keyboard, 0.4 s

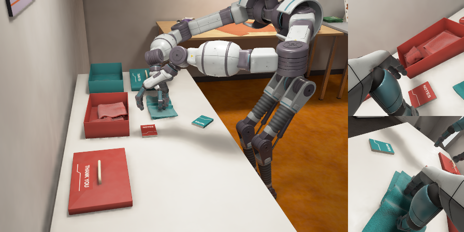R -55 761 1582, 0 100 -2, 18 -2 -98, 67, tips 22 18 154, 30 103 155, 6 109 154. L -80 641 1321, 0 100 0, 98 0 22, 93, tips 21 -1 153, 30 -114 155, 6 -115 155. Base. Camera 789, 1 47 88, 100 -2 0

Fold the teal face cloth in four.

R> r10 z8 thumb -1 -14 -1 index 0 6 -1
